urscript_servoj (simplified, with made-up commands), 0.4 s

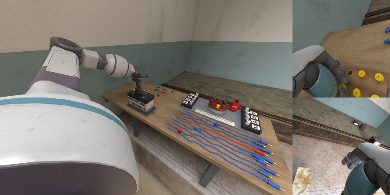R joints 114 39 -45 99 57 -105 42, 805 -215 359, 0 0 -100, 100 -1 0, 119, tips 21 -14 152, 30 130 154, 6 130 155. L joints 74 109 -69 88 67 -49 75, 431 966 37, 0 0 -100, -26 -97 0, 7, tips 21 -42 153, 34 -69 154, 9 -70 154. Torso joints 344. Base. Head 70 31. Camera 192 84 497, 29 80 -52, 94 -34 0
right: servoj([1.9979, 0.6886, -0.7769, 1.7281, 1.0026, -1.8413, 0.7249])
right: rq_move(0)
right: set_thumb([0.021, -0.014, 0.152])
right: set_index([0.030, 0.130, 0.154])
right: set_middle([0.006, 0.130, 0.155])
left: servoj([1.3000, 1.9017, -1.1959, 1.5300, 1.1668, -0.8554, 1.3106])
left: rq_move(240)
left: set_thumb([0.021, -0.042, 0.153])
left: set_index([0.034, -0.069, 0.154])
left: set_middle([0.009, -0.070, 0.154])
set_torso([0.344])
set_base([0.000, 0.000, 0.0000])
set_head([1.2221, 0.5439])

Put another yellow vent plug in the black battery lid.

left: servoj([1.3025, 1.9185, -1.1720, 1.5398, 1.1828, -0.8770, 1.2917])
left: rq_move(255)
left: set_thumb([0.022, -0.056, 0.149])
left: set_index([0.032, -0.064, 0.152])
left: set_middle([0.008, -0.064, 0.152])
set_base([0.000, 0.000, -0.0001])
